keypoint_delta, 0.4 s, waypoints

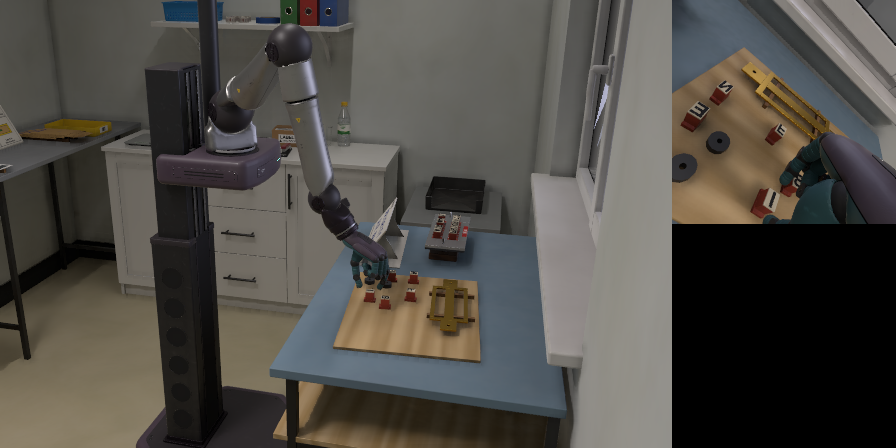R 88 696 1511, -2 100 -5, 98 0 -21, 20, tips 15 22 125, 15 71 125, 7 43 74, -10 41 65, -22 39 60. Base. Camera 750, 0 34 94, 100 -1 0

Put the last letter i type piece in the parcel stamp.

R499499494504500510504500510t500500500i500499500m500500500r500500500l500500499 B500500500
